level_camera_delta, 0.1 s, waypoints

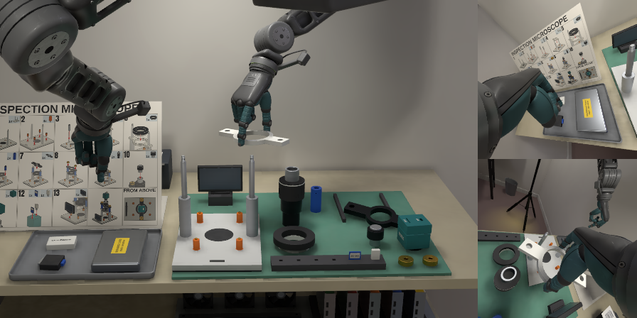R 31 479 1446, 2 100 -4, -60 -1 -80, 56, tips 15 -1 125, 16 96 126, 6 44 63, -10 42 56. L -278 502 1258, 0 100 0, 43 0 -90, 0, tips 21 -44 80, 17 -48 125, 6 -43 75, -10 -40 66. Base. Camera 701, 0 35 94, 100 1 0

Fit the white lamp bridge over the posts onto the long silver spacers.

R460490450501464502485t501518501i500482501m500500500r500500500 L501500500500500500500t500500500i500500500m500500500r500500501 B500500500
